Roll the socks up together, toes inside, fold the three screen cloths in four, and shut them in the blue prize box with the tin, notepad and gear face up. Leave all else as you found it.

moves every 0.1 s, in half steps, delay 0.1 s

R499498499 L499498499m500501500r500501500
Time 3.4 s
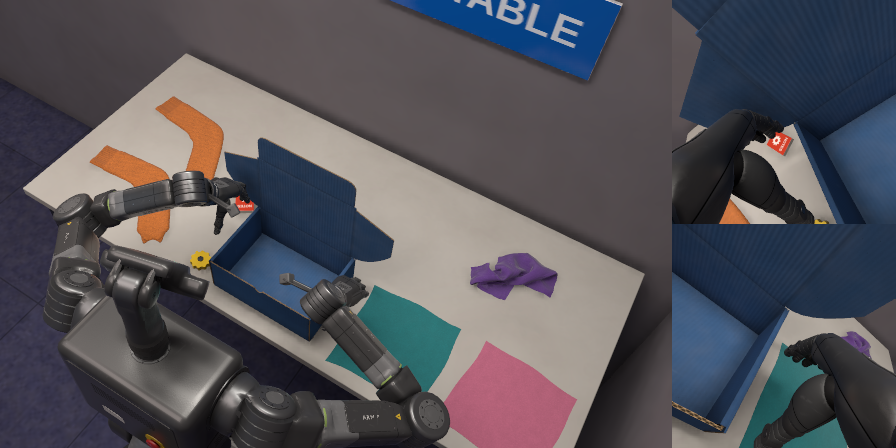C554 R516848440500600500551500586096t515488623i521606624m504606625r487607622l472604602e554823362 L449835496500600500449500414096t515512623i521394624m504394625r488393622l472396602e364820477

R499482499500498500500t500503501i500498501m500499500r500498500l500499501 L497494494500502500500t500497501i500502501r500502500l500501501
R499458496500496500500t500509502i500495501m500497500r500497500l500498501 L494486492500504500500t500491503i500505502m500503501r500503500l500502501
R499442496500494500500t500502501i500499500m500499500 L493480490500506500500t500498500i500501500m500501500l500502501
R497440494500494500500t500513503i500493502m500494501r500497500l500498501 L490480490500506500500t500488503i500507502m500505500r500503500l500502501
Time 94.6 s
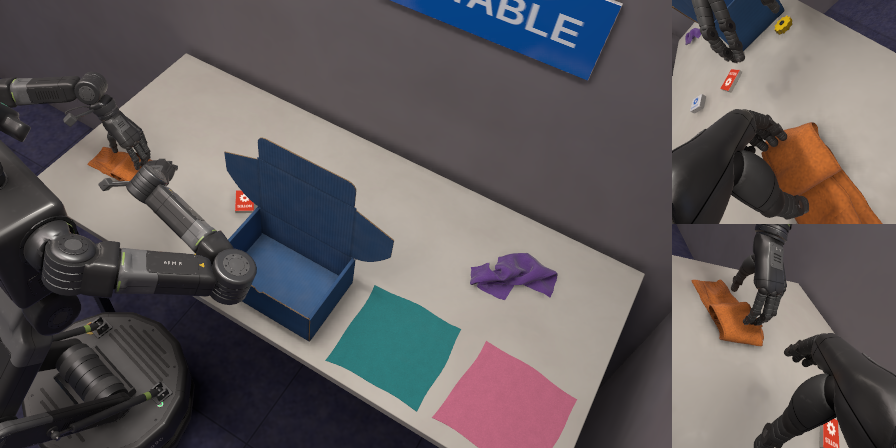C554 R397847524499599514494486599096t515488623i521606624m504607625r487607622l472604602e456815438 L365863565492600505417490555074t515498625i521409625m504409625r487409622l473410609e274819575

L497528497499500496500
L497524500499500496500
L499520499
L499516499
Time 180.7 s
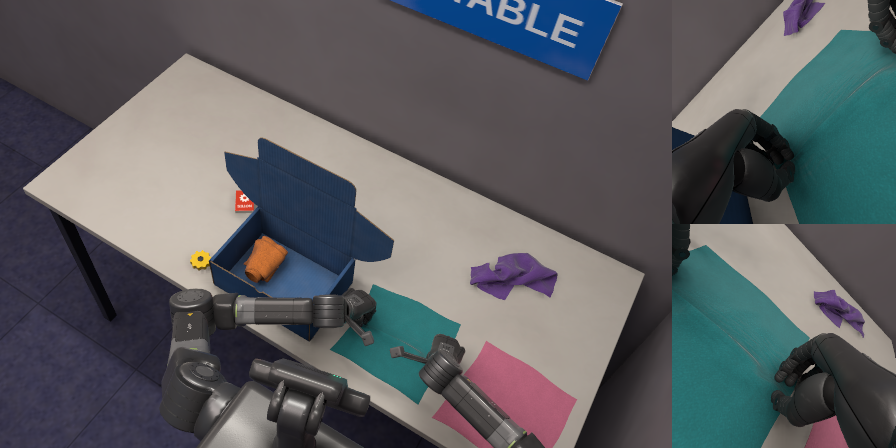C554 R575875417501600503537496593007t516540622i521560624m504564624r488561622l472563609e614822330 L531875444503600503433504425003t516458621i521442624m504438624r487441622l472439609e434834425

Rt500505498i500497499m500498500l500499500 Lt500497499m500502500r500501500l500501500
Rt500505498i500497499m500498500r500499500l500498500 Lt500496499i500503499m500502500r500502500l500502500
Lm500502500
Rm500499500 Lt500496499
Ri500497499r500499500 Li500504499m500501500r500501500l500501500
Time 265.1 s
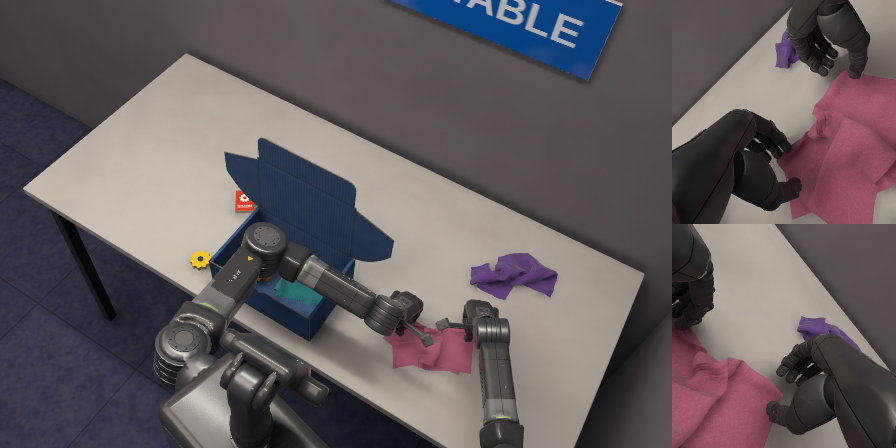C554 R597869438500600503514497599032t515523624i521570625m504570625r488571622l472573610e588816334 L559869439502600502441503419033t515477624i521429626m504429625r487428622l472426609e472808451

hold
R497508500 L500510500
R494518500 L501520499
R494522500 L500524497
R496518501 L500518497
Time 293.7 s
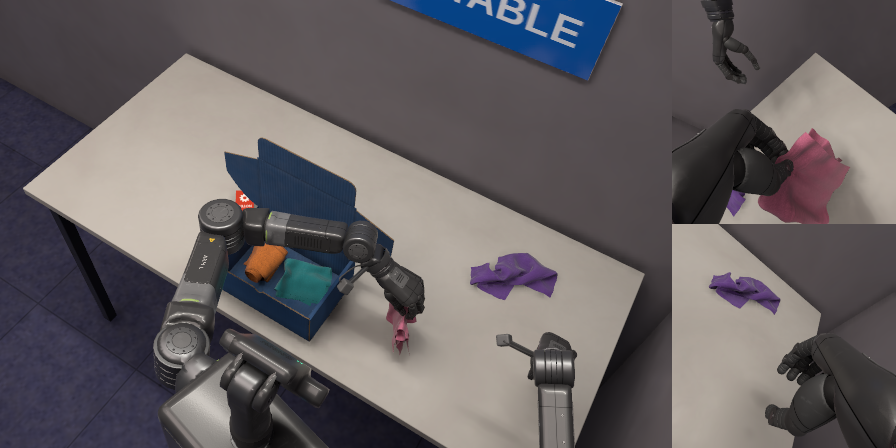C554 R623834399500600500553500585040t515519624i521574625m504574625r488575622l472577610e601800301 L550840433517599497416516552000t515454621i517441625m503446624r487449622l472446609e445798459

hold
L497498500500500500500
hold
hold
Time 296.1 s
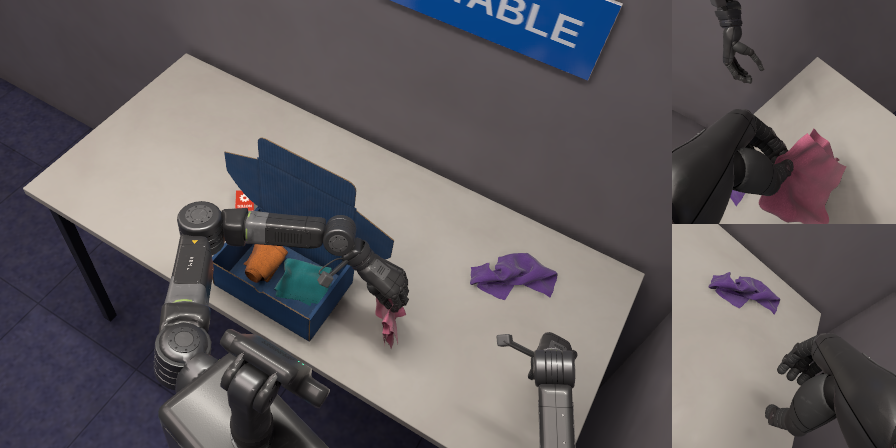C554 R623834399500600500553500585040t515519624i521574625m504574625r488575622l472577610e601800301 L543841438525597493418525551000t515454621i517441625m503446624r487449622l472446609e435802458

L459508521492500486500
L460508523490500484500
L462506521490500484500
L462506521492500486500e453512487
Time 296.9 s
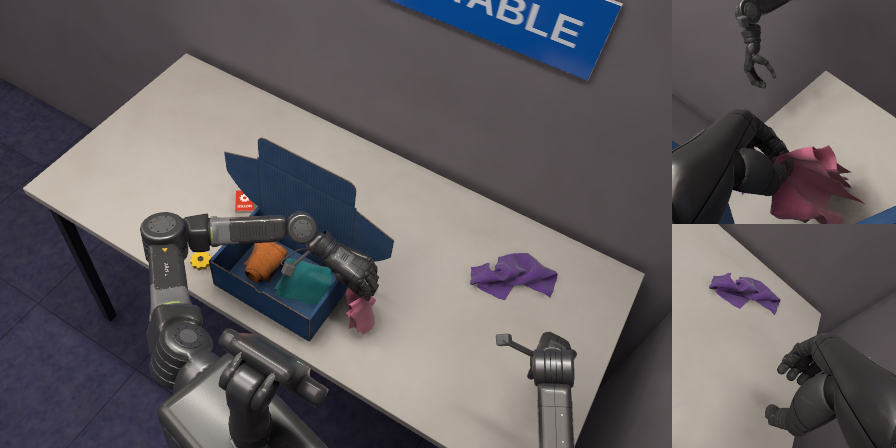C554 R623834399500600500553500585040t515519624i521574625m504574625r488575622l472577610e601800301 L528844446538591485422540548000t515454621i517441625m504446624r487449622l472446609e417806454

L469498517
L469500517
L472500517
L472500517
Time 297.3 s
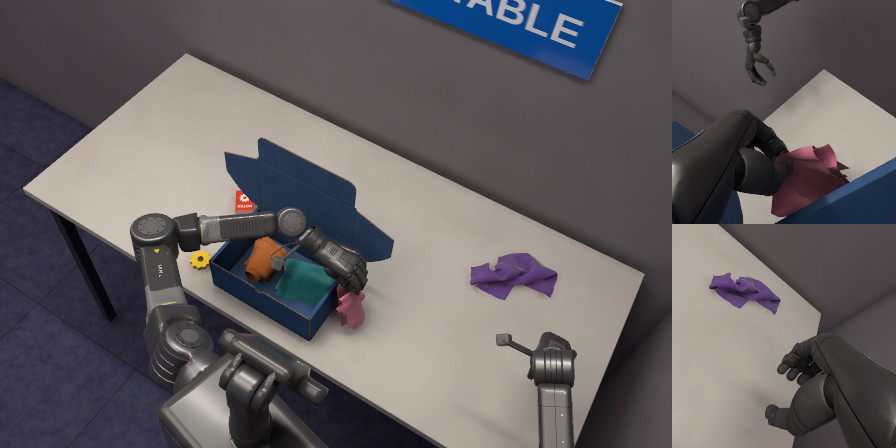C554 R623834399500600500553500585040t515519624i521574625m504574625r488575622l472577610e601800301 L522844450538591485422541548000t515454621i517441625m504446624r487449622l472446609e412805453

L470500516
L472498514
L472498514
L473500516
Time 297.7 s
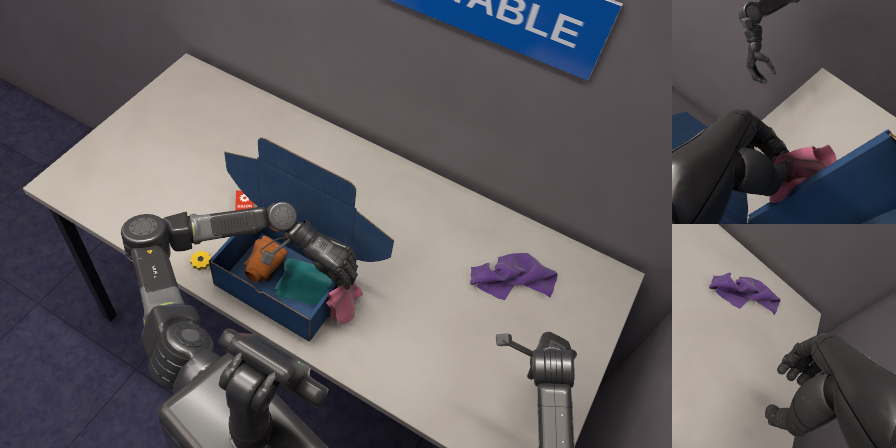C554 R623834399500600500553500585040t515519624i521574625m504574625r488575622l472577610e601800301 L516844454538591485422540548000t515454621i517441625m504446624r487449622l472446609e408804451

L473502516
L473502516500500503500
L472504514501500504500
L473504516503500506500
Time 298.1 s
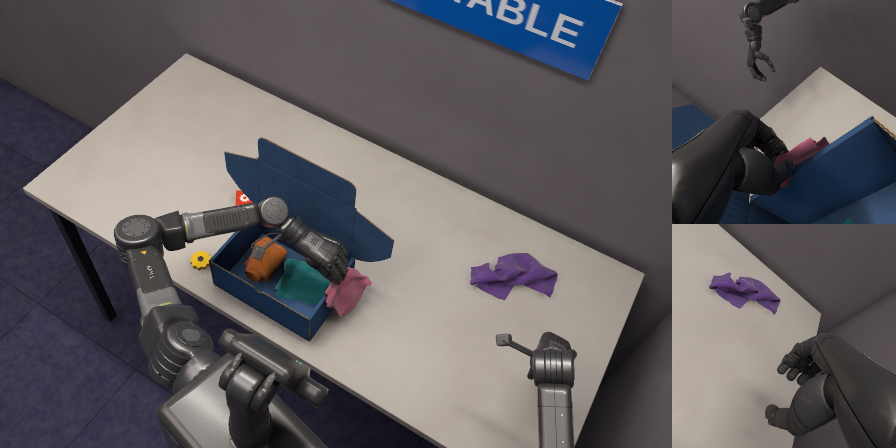C554 R623834399500600500553500585040t515519624i521574625m504574625r488575622l472577610e601800301 L511845457537592485422539548000t515454621i517440625m503446624r487449622l472446609e405803450

L475506514503500506500
L475508514503500506500
L473510513503500506500
L476510513
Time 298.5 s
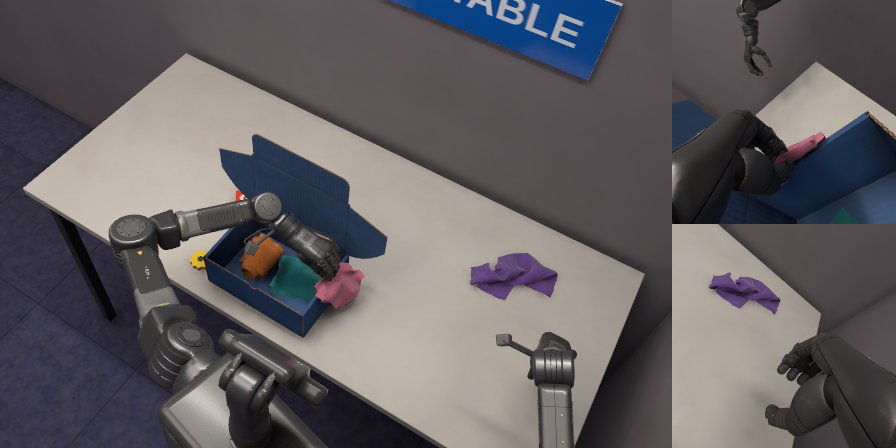C554 R623834399500600500553500585040t515519624i521574625m504574625r488575622l472577610e601800301 L506846460534593487421536549000t516454621i516440625m504446624r487449622l472446609e403801449

L483508509503500503500
hold
hold
hold
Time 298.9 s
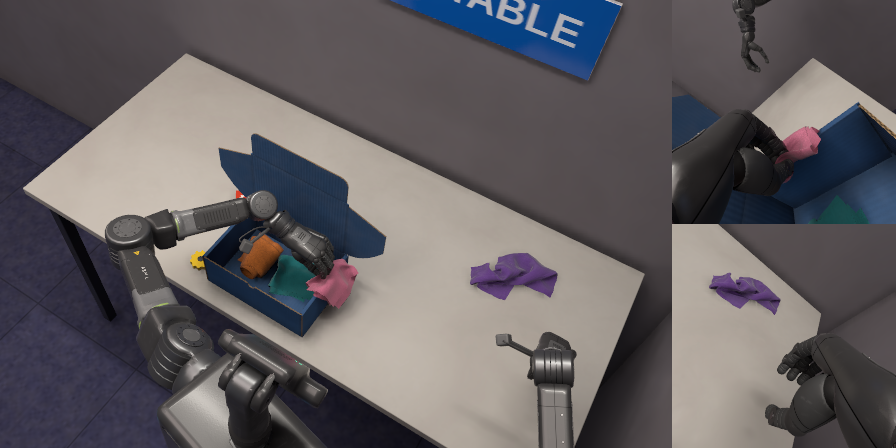C554 R623834399500600500553500585040t515519624i521574625m504574625r488575622l472577610e601800301 L504847462533594488420534549000t516454621i516440625m504446624r487449622l472446609e402801449

hold
hold
hold
hold
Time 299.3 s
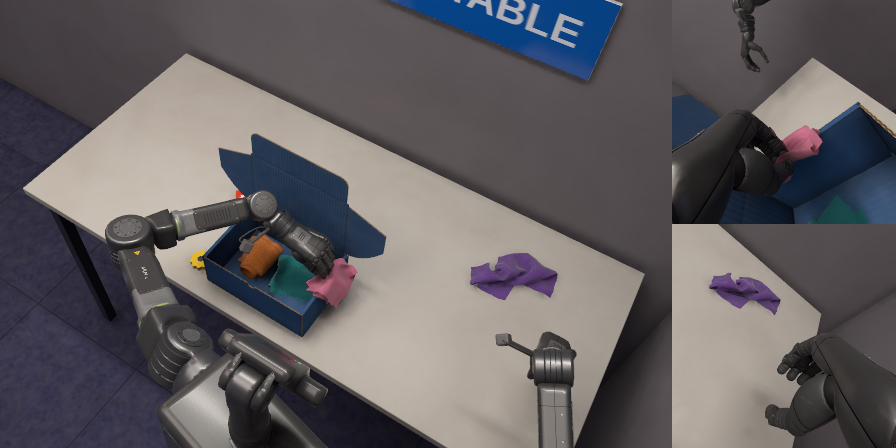C554 R623834399500600500553500585040t515519624i521574625m504574625r488575622l472577610e601800301 L504847462533594488420534549000t516454621i516441625m504446624r487449622l472446609e402801449

hold
hold
hold
hold
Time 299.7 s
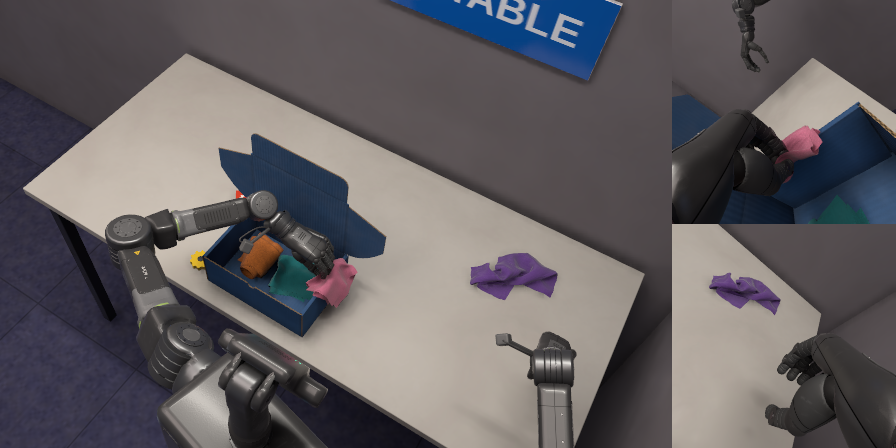C554 R623834399500600500553500585040t515519624i521574625m504574625r488575622l472577610e601800301 L504847462533594488420534550000t516454621i516441625m504446624r487449622l472446609e402801449

hold
hold
hold
hold
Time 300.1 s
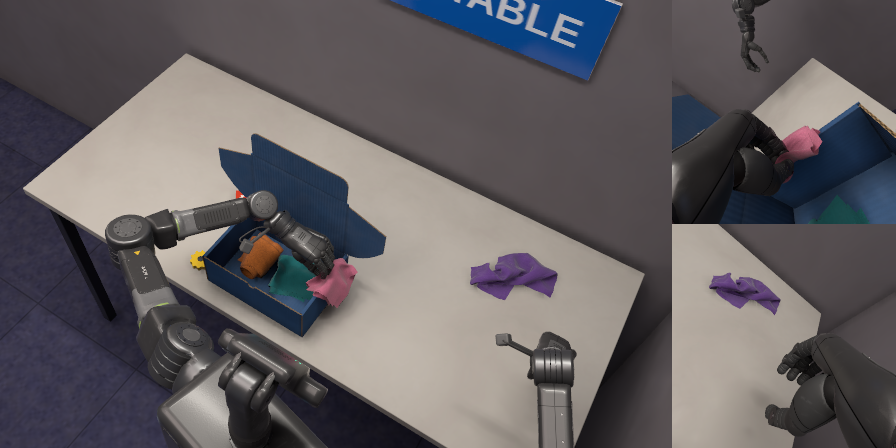C554 R623834399500600500553500585040t515519624i521574625m504574625r488575622l472577610e601800301 L504847462533594488420534550000t516454621i516441625m504446624r487449622l472446609e402801449

hold
hold
L493496501
L486494506
L483494509
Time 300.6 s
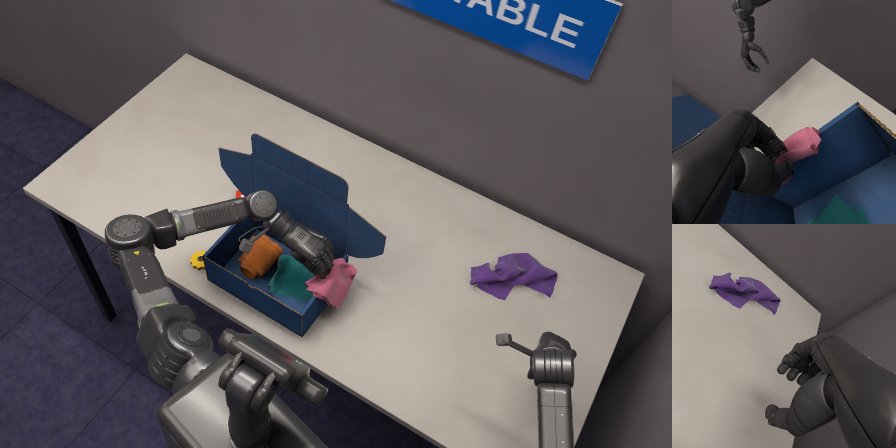C554 R623834399500600500553500585040t515519624i521574625m504574625r488575622l472577610e601800301 L502847462533594488420534550000t516454621i516440625m504446624r487449622l472446609e401801449

L482494510500500500500
L482496510
L482498510
L483502509503500503500
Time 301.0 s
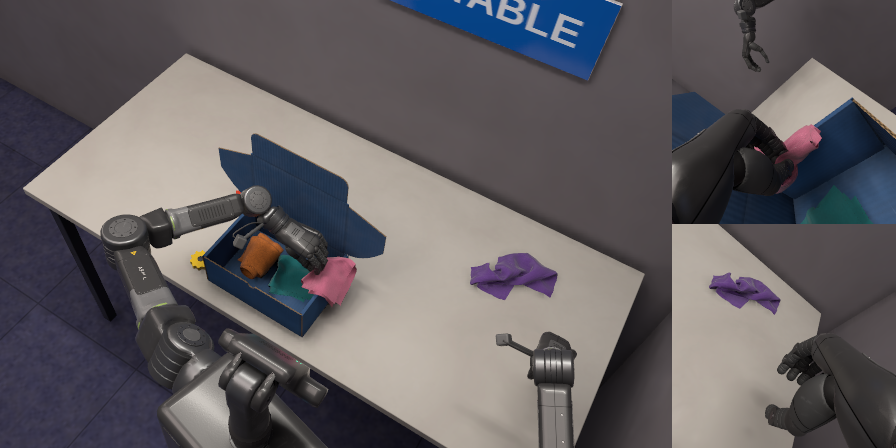C554 R623834399500600500553500585040t515519624i521574625m504574625r488575622l472577610e601800301 L499846465533594487420535550000t516454621i516440625m504446624r487449622l472446609e400800448

L482508510503500506500
L480518509504500507500e497492500
L480526509504500507500
L482526510504500507500
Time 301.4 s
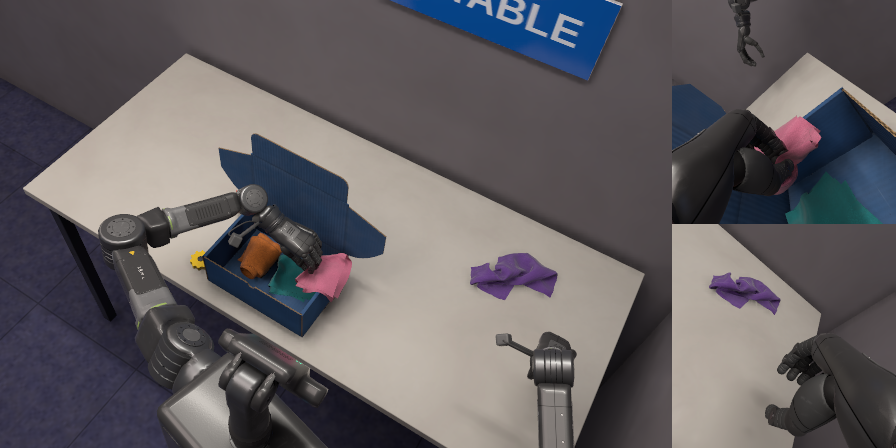C554 R623834399500600500553500585040t515519624i521574625m504574625r488575622l472577610e601800301 L495850467529595490419530550000t516454621i516440625m504446624r487449622l472446609e399799447

L482528510504500507500
L482526507506500506500
L482524507504500504500
L483520509503500506500
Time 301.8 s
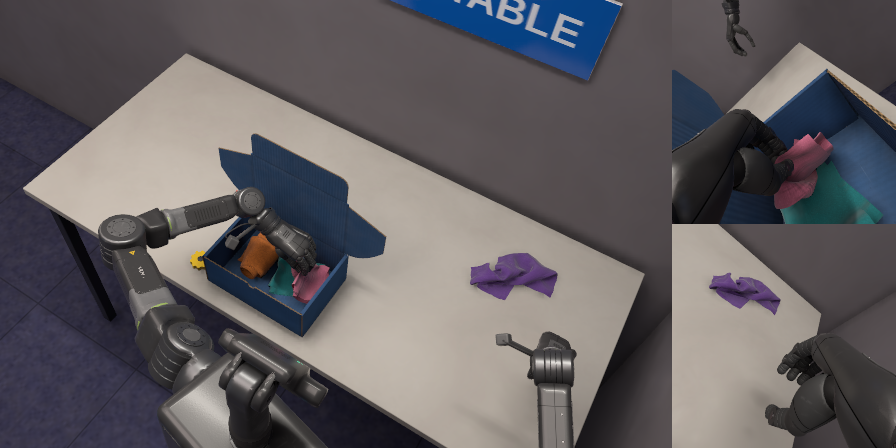C554 R623834399500600500553500585040t515519624i521574625m504574625r488575622l472577610e601800301 L491856469525597493418525551000t516454621i516440625m504446624r487449622l472446609e398799447

L484520507
L486522506503500503500
L486520506504500504500
L490512504
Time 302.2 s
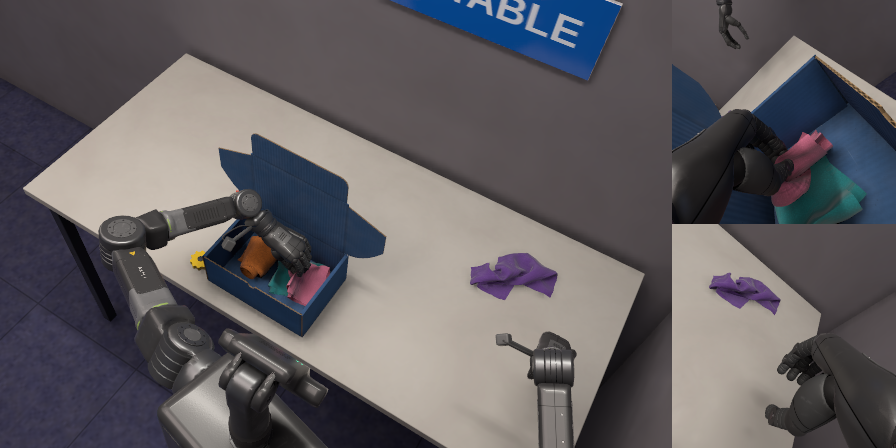C554 R623834399500600500553500585040t515519624i521574625m504574625r488575622l472577610e601800301 L488861471522597494417522552000t516454621i516440625m504446624r487449622l472446609e398800447

hold
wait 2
L500496497
hold
L501494496
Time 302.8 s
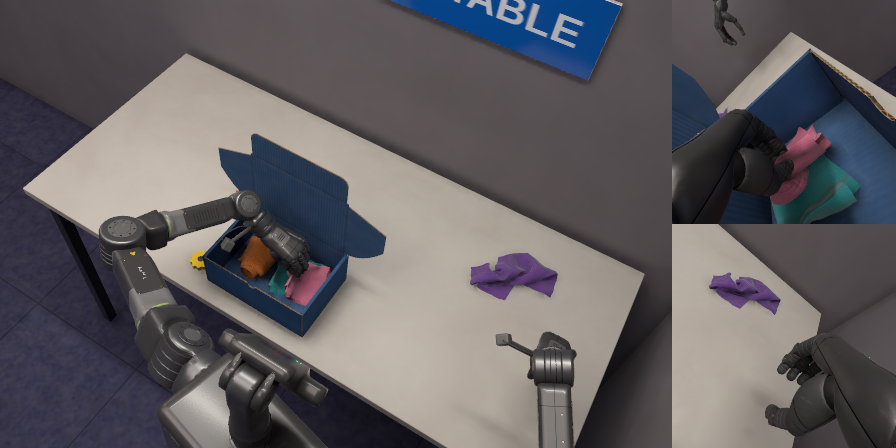C554 R623834399500600500553500585040t515519624i521574625m504574625r488575622l472577610e601800301 L487862472521598495417521552000t516454621i516440625m504446624r487449622l472446609e398800447

hold
hold
hold
L492506503501500501500
L483512509
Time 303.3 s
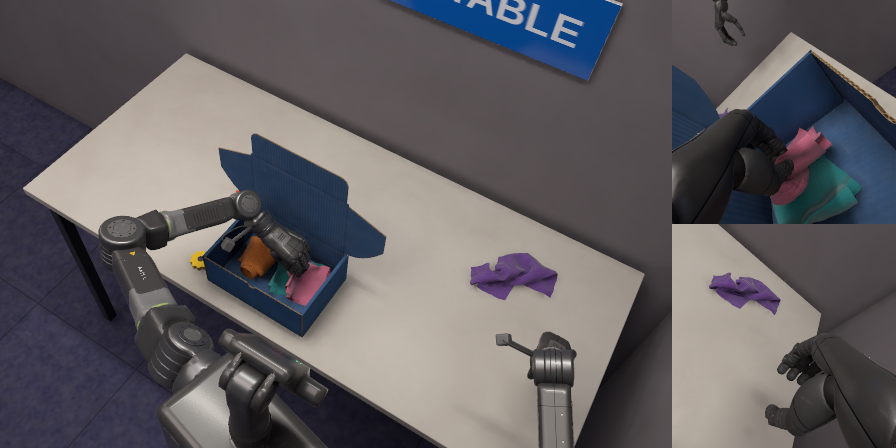C554 R623834399500600500553500585040t515519624i521574625m504574625r488575622l472577610e601800301 L488861472521598495417521552000t516454621i516440625m504446624r487449622l472446609e398800447

L479516510501500504500
L479516510503500506500
L480514509
L483512509
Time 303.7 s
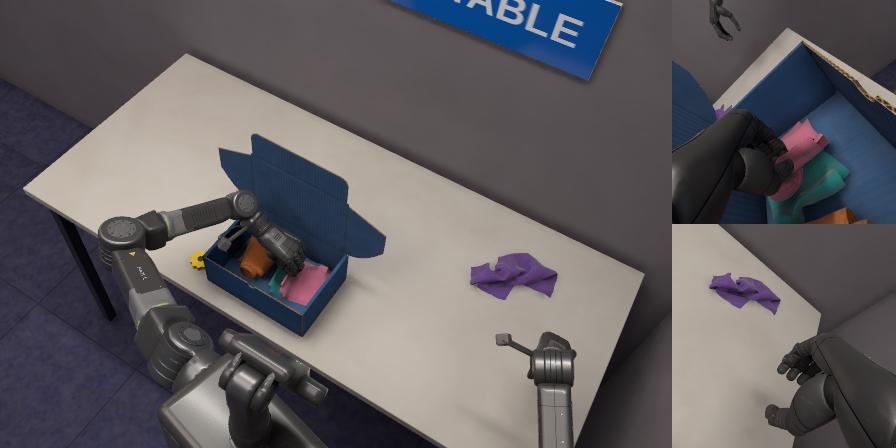C554 R623834399500600500553500585040t515519624i521574625m504574625r488575622l472577610e601800301 L483865474518598496416518552000t516454621i516440625m504446624r487449622l472446609e398800447

L483512509501500501500
L484510507503500503500
L492506503
hold
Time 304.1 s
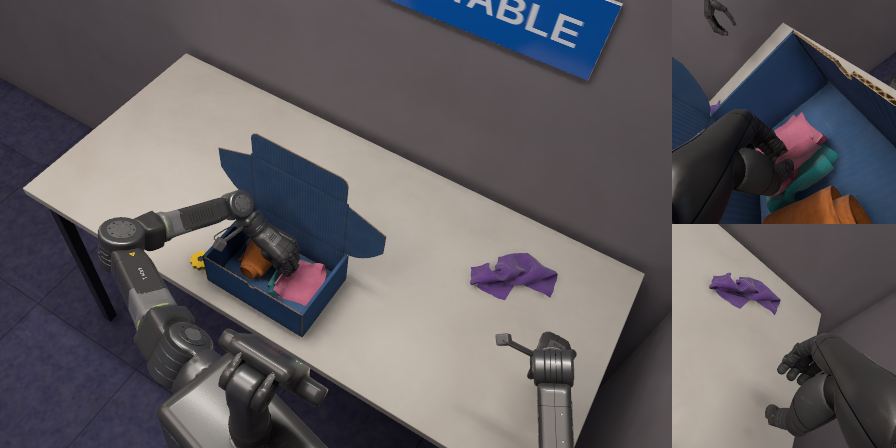C554 R623834399500600500553500585040t515519624i521574625m504574625r488575622l472577610e601800301 L480868476517598497416516552000t516454621i516440625m504446624r487449622l472446609e397800446

hold
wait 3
L499496499t504476487i503520492m501506497r500498500l500499500
L499494499t502489495i503514495m501502499r500496500l500497500
L497492500t500510502i503501499m500492501r500489500l500492500
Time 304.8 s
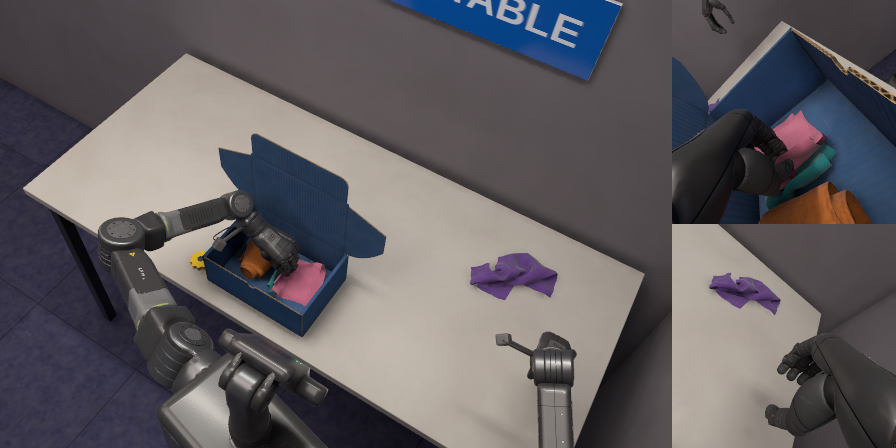C554 R623834399500600500553500585040t515519624i521574625m504574625r488575622l472577610e601800301 L480868476517599497416516552000t516454621i517440625m504446624r487447622l472445609e397800446

L497490500t499511503i503500500m500495501r500493500l500494500
L499486499501500501500t498518503i503494500m500489501r500491500l500493500
L500480497501500504500t499510502i502496501m500497501r500498500
L503474494501500504500t500509500i501493500m500493500r500493500l501492500
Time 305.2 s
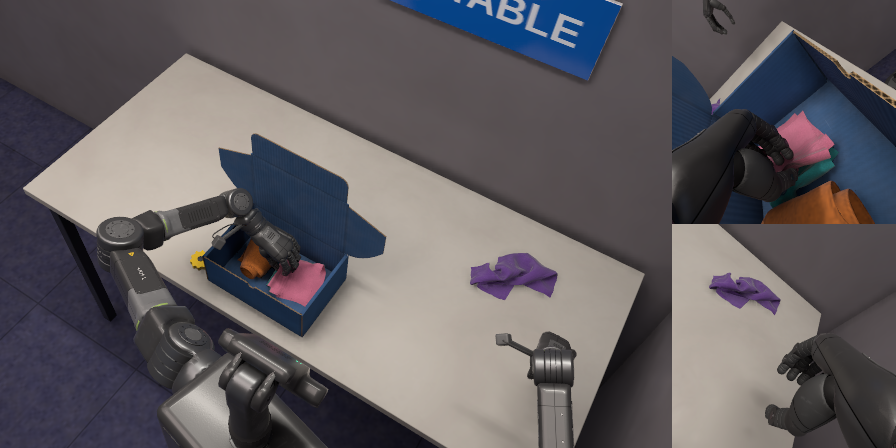C554 R623834399500600500553500585040t515519624i521574625m504574625r488575622l472577610e601800301 L480866476516599498416515552018t515470625i521437625m504437625r487437622l472436609e397800446

L504468493503500503500t500502500i500498500m500499500r500498500l501496500
L504460493504500504500t500506500i500493500m500494500r500493500l500493500
L504454493t500502500i500498500m500498500r500498500l500498500
L507446490501500504500t500507500i500493500m500493500r500493500l500493500
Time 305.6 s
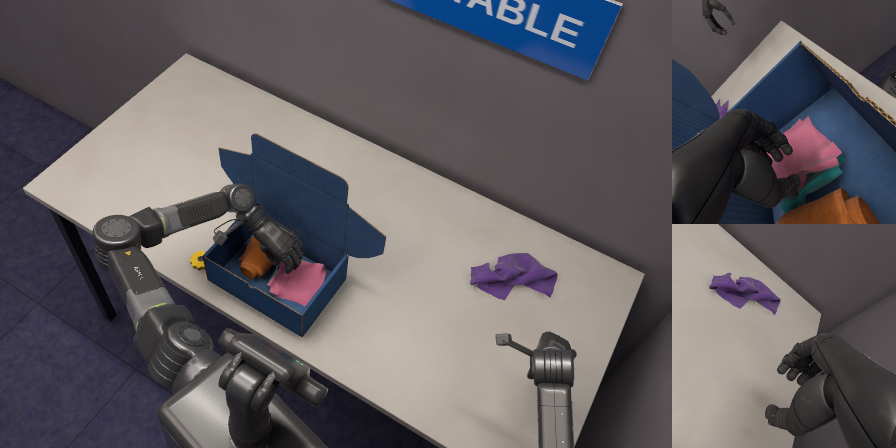C554 R623834399500600500553500585040t515519624i521574625m504574625r488575622l472577610e601800301 L480858476513599500416511553028t515475624i521432625m504432625r487431622l472429609e396797446

L507446490501500504500t500506500i500494500m500494500r500494500l500494500
L504464493
L501486496501500501500
L500496497
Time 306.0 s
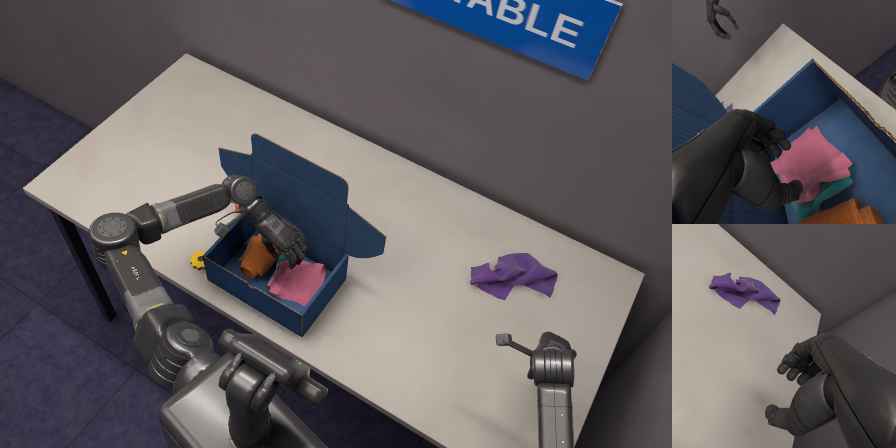C554 R623834399500600500553500585040t515519624i521574625m504574625r488575622l472577610e601800301 L481851475511599501415509553040t515480624i521426625m504426625r487426622l472424609e396796446

hold
hold
L510464487500498500500
L518432476500496500500
L524426470500496500500
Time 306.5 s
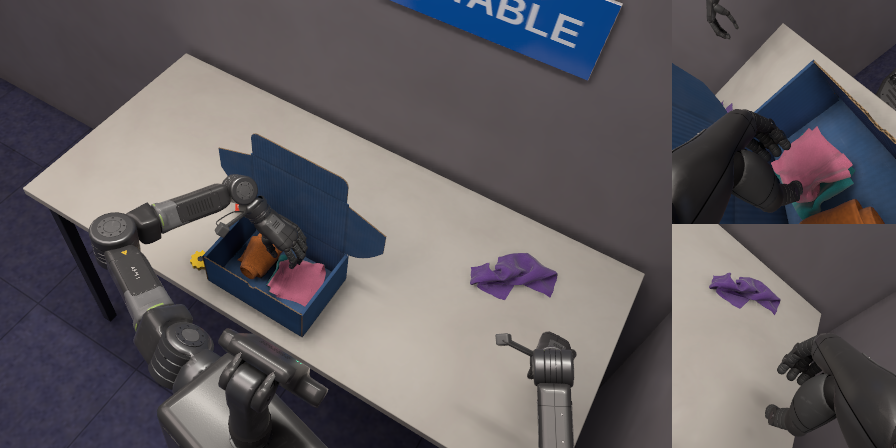C554 R623834399500600500553500585040t515519624i521574625m504574625r488575622l472577610e601800301 L483847473511599501415509552040t515481624i521426625m504426625r487425622l472424609e395795446

Rl500499499 L528442469500494500500
R501498499501498499500 L535462467500486500500
R501498501 L538478467497478500500
R503500503501496499500 L544486465497474500500e503494503
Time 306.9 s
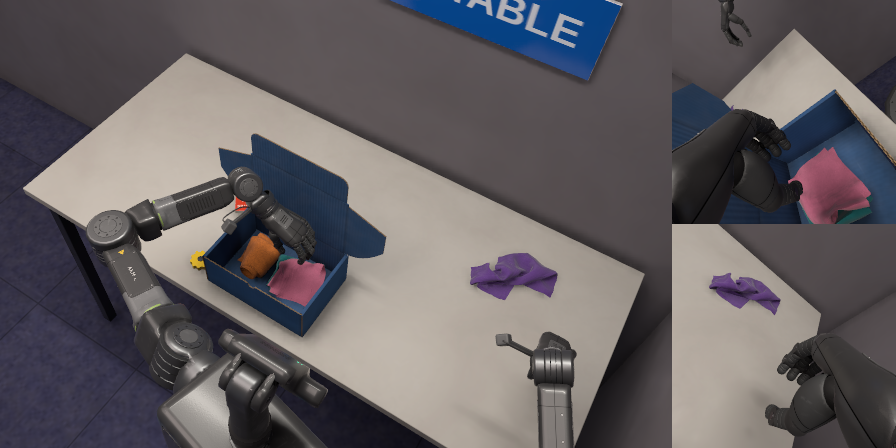C554 R623834399501600501552499585040t515519624i521574625m504574625r488575622l472576609e601800301 L489837467510599502411509545040t515481624i521426625m504426625r487425622l472424609e396794446

R503500506t500501500r500499500 L548488463497474500500
R504502507500496500500i500499500m500499500 L551488460499474501500
R503502508500496500500 L552492462496474501500
R504502510501496499500 L554492460496474501500
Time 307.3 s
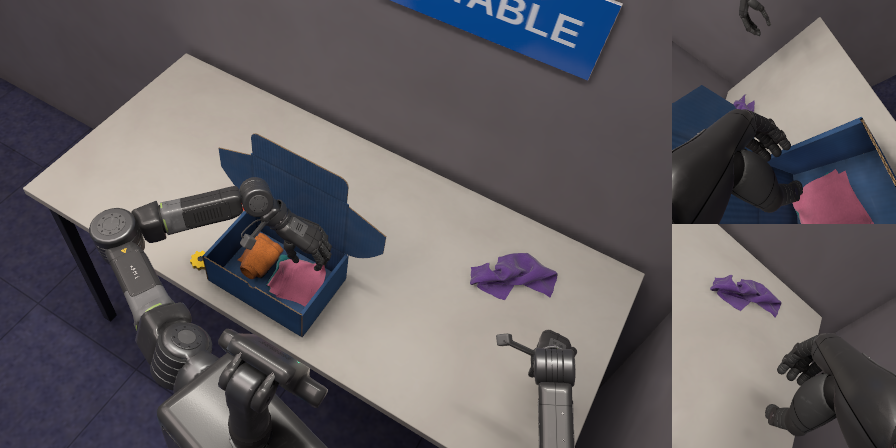C554 R624834401501600501550499587039t515520624i521574625m504574625r488574622l472576609e601800303 L499835460509600501404508528040t515481624i521426625m504426625r487425622l472424609e399794448

R504502513501496499500l500499500 L557492458497474500500
R506504514500496500500t500501500i500499500 L559492458499472501500
R506504511500496500500i500501500r500499500 L559494458499472501500
R506504511503496500500t500505499i500498500m500499500 L558496459497474500500
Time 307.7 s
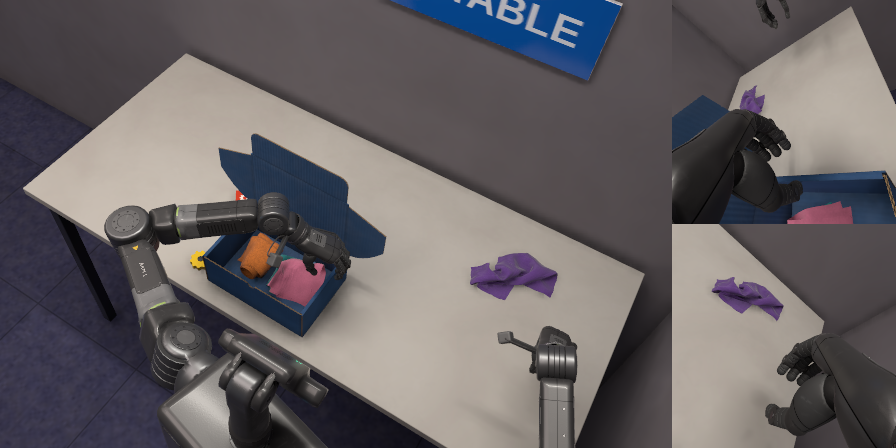C554 R625835404501600501547499588038t515521624i521573625m504573625r488574622l472575609e600801306 L511834452508600501401508509040t515481624i521426625m504426625r487425622l472424609e408797452

R504504513503496500500t500501500i500499500 L559496460497474500500i500501500e561510521
R504502513501496499500 L559498460499476501500e569508521
R506502511500496500500 L564498462499478501500t500499500i499500500r500501500l500501500
R506504511500496500500t500499500 L565502466499478501500i500501500m500501500
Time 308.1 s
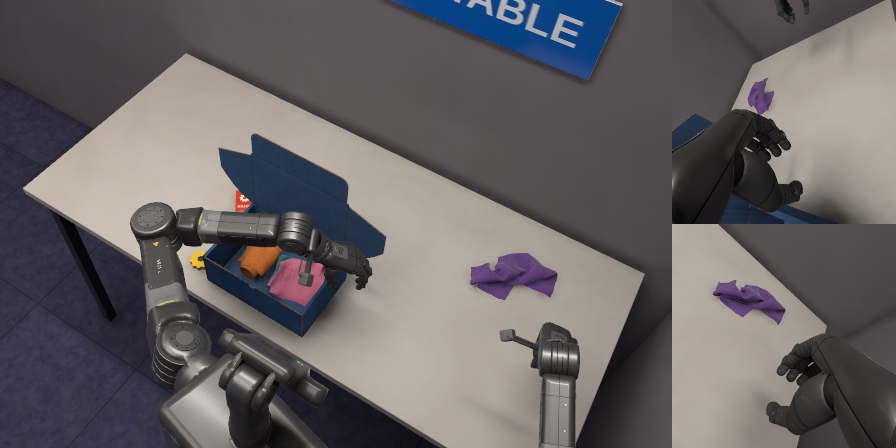C554 R626837407501600502544498590035t515522624i521572625m504572625r488573621l472575609e600801308 L523834445507600501401507491040t515481624i521426625m504426625r487425622l472424609e422799457

R504504513500496500500l500499500 L568504469499478501500t500498500m500502500r500502500
R503506514501496499500 L571506469500480500500t500495499i500502500l500501500
R503506514501496499500 L574508472501480501500t500498500l500501500
R503506514500496500500 L574510474501480501500t500496500i500502500m500501500l500501500
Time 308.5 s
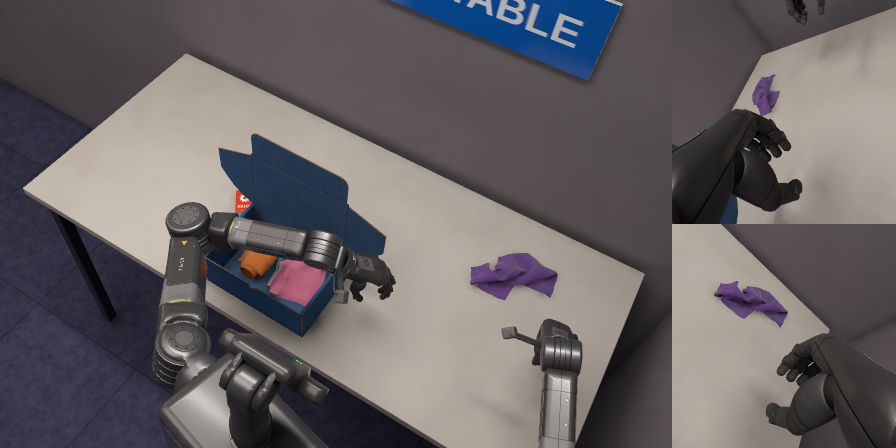C554 R627838410501600502542498591036t515521624i521572625m504572625r488573622l472574609e599802311 L538835439506600501403506477035t515477624i521428625m504428625r487427622l472425609e440802458

R504504516500496500500t500501500r500499500 L575510476500480500500t500501500i500501500r500501500l500501500
R504506516500496500500i500499500m500499500 L575510479500480500500t500501500e592504487
R504506516500496500500 L572510482501480501500t500501500i500499500r500502500l500502500
R503506514500496500500 L569510484501480501500i500501500m500501500r500501500
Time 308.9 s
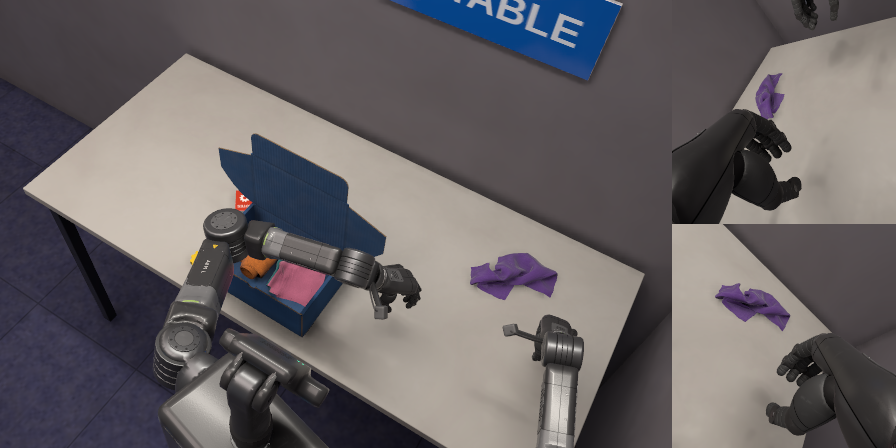C554 R628840413501600502539498592035t515522624i521572625m504572625r488572621l472574609e599802315 L554838434504600501407504463034t515477624i521429625m504429625r487428622l472426609e459804456

R501504516501496499500 L566512484500480500500
R501506516501496499500 L564514487500484500500
R501506516 L564514490500488500500i500499500
R500506517500498500500 L562516494500490500500t500496500i500501500m500501500
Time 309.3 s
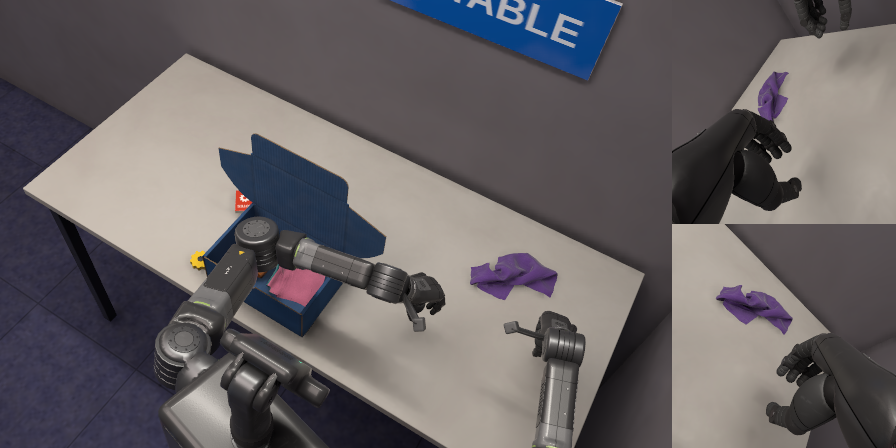C554 R629842417501600502537498593034t515522624i521571625m504571625r488572621l472574609e598803319 L568841432503600501413503452033t515477624i521430625m504429625r487429622l472427609e474805451

R500506517500498500500 L561516499500490500500t500499500i500501500
R500506517500498500500 L561520501500490500500t500496500i500502500m500502500
R499506518500498500500 L559520503500490500500t500501500i500499500m500501500r500501500l500501500
R499506518501496499500 L559522506500490500500i500500501
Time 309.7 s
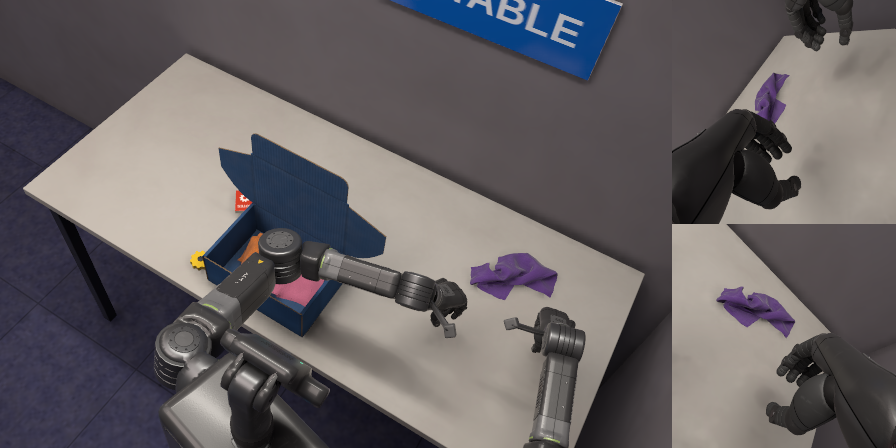C554 R630844420500600502535498594034t515522624i521571625m504571625r488572621l472574609e596803323 L581845432502600501416502445028t515474624i521431625m504431625r487429622l472427609e486807444

R497506517 L554520508500490500500i500500501e548496463
L534512506i500501500
R496498504
hold
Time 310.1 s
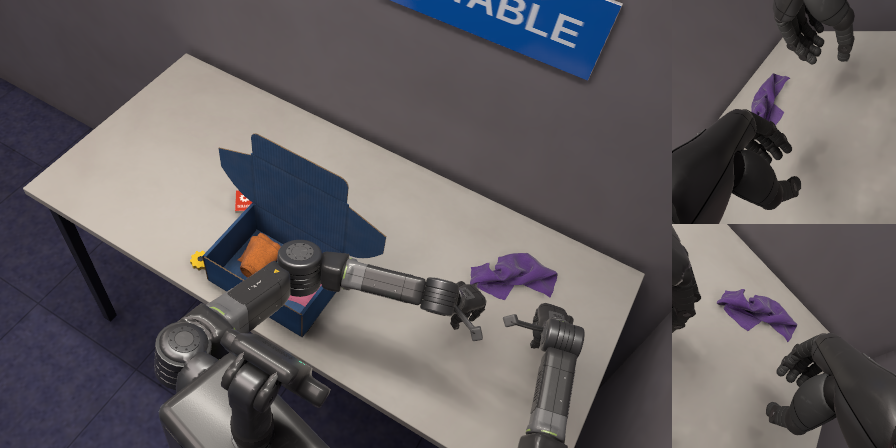C554 R630845423501600502534497594034t515522624i521571625m504571625r488572621l472574609e595804326 L591849433501600501419501441030t515476624i521431626m504431625r487430622l472428609e493806439

hold
hold
L499498501
L497500503
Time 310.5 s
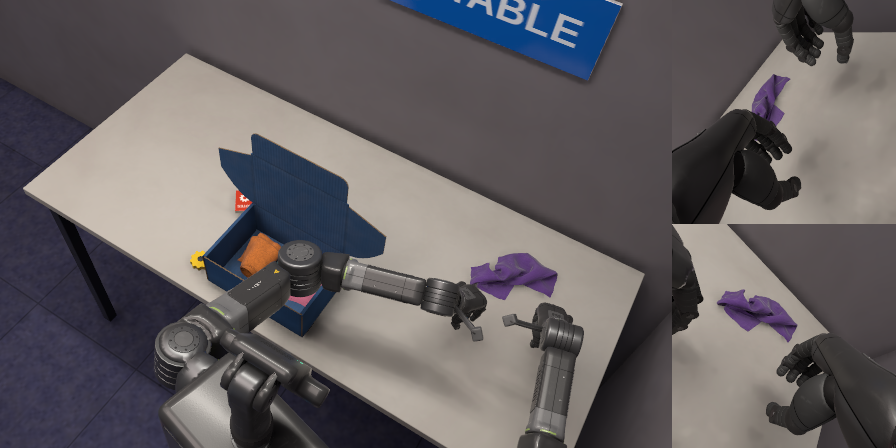C554 R630845423501600503534497594034t515522624i521571625m504571625r488572621l472574609e595804326 L590849433501600501419502441030t515476624i521431625m504431625r487430622l472428609e493806439

hold
hold
L496496501
hold
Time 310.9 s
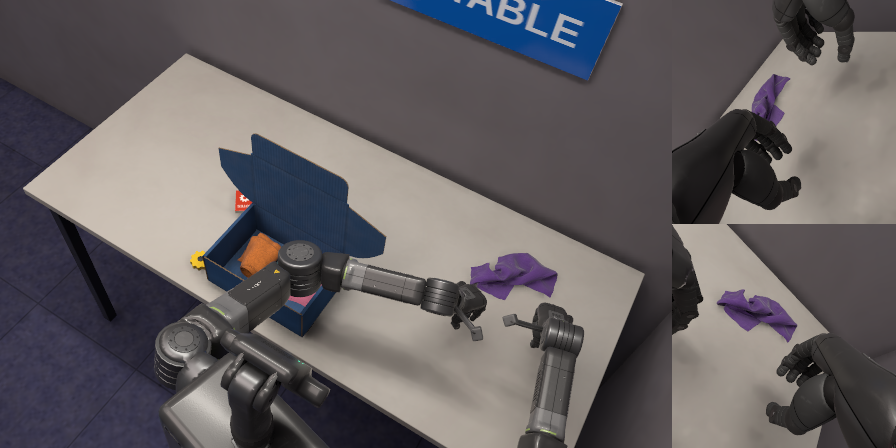C554 R630845423501600503534497594034t515522624i521571625m504571625r488572621l472574609e595804326 L590849433501600501419502441030t515476624i521431625m504431625r487430622l472428609e492806439

hold
B503498502
L497498500 B510491509
B520481518
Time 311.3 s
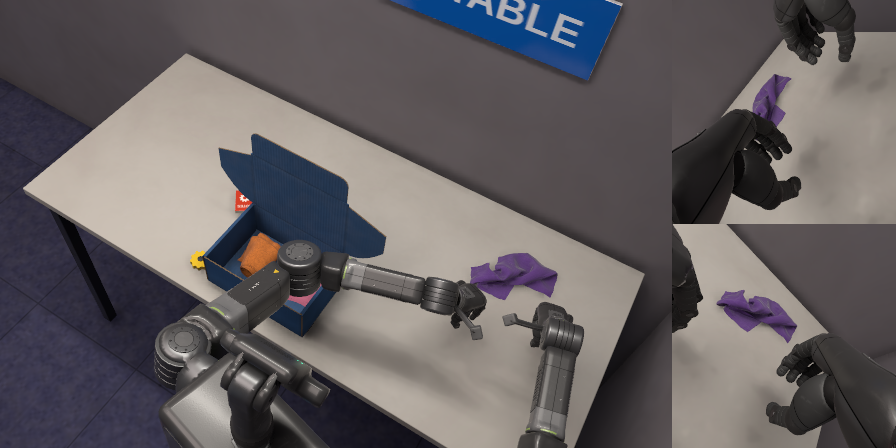C554 R630844425501600503533497594034t515522624i521571625m504571625r488572621l472574609e598804327 L590848435502600501420502440030t515476624i521431625m504431625r487430622l472428609e494806439

R506502500499500501500 B530471526
B538465532
R507504499 B543461536
B544461537
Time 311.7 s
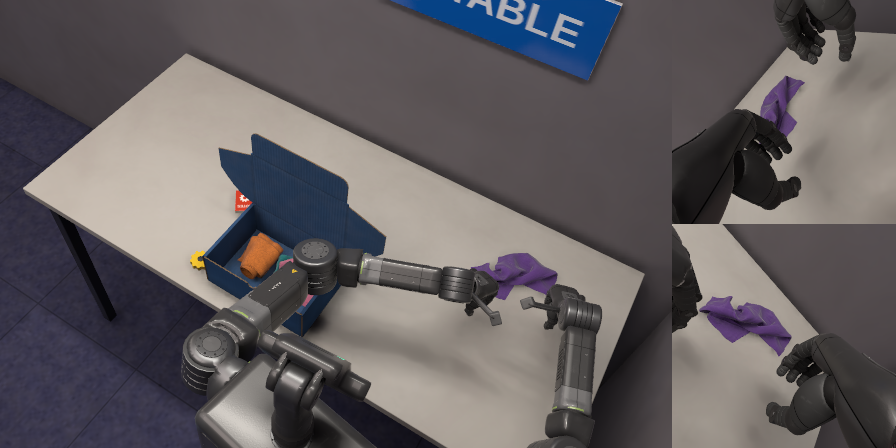C554 R644845440500600502524498597034t515522624i521571625m504571625r488572621l472574609e619803340 L603849446501600501426502433030t515476624i521431625m504431625r487430622l472428609e505806441

B542463536
B537467532
B529473525
B520481517
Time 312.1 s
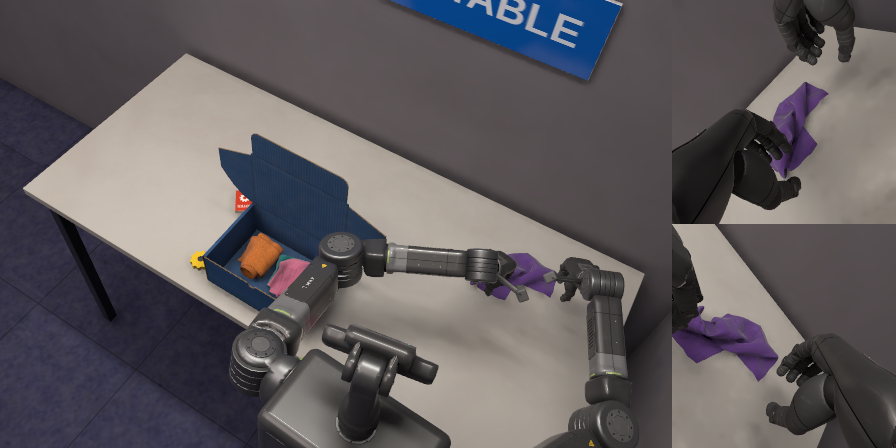C554 R655846458500600502514498599034t515522624i521571625m504571625r488572621l472574609e640803355 L614849460501600501433501426030t515476624i521431625m504431625r487430622l472428609e516806446

B510491508
hold
hold
hold
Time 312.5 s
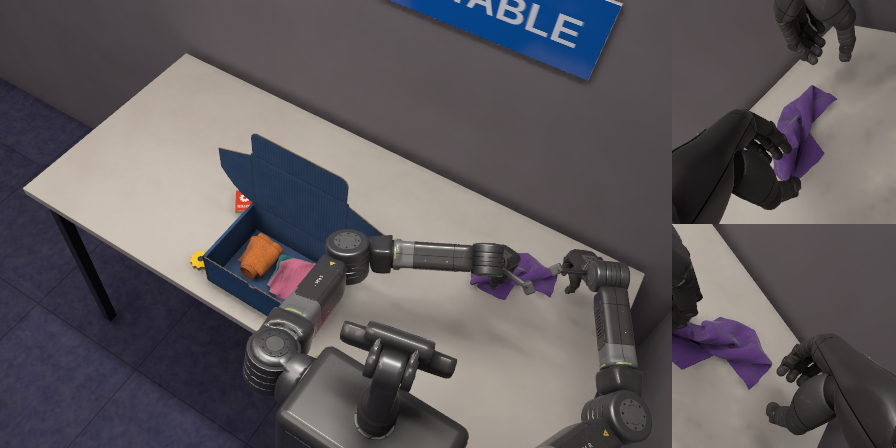C554 R655845460501600502513498599034t515522624i521571625m504571625r488572621l472574609e643803357 L614849462501600501434502425030t515476624i521431625m504431625r487430622l472428609e517806447

hold
hold
hold
hold
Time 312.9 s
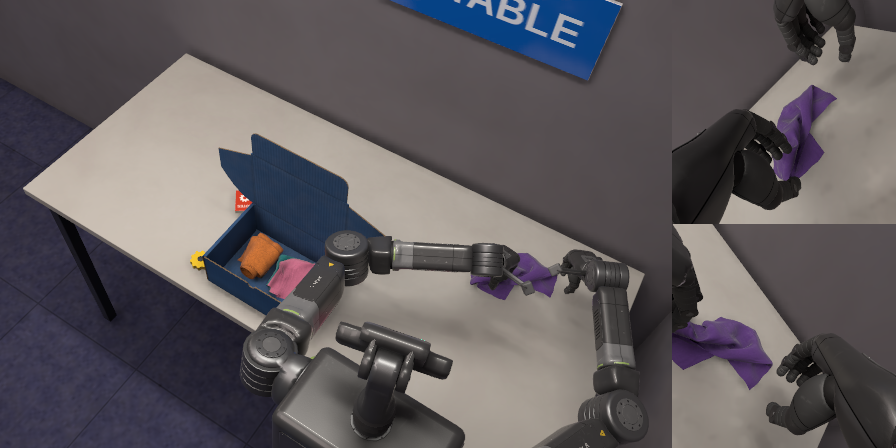C554 R656845460500600502513498599034t515522624i521571625m504571625r488572621l472574609e643804358 L615849462501600501434502425030t515476624i521431625m504431625r487430622l472428609e518806446

hold
hold
hold
L510524507499500501500i500499500m500499500l500499500
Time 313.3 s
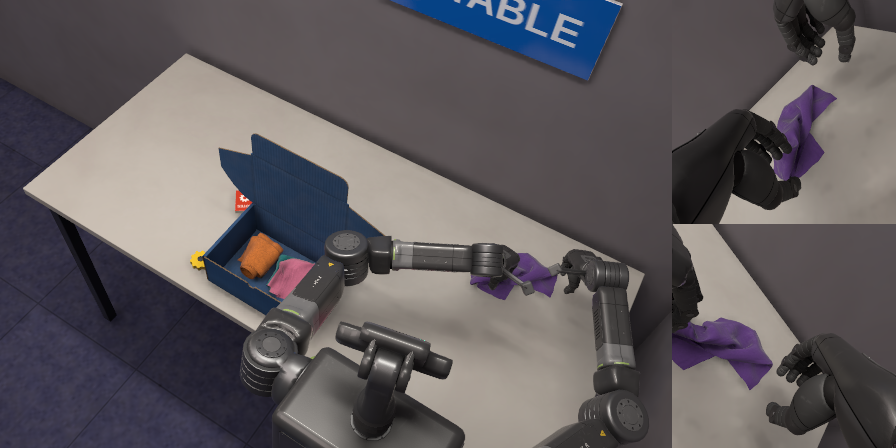C554 R656845460500600502513498599034t515522624i521571625m504571625r488572621l472574609e643804358 L615849461501600501434502425030t515476624i521431625m504431625r487430622l472428609e518806446

L521550513497500503500t500501500r500499500
L524562513497500503500m500499500
L521556513497500503500t500501500i500499500m500499500
L517550511497500503500m500499500r500499500
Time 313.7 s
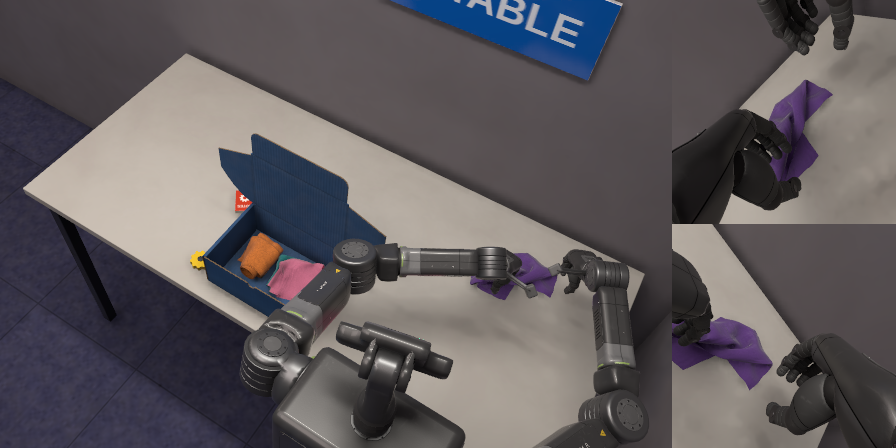C554 R656845460500600502513498599034t515522624i521571625m504571625r488572621l472574609e643804358 L619860464499600499434498425032t515477624i521430625m504430625r487429622l472427609e524810441

L513546510496500501500t500501500i500499500m500499500l500499500
L508538506496500501500
L504534504e520502486
L501530501499500501500e516496490
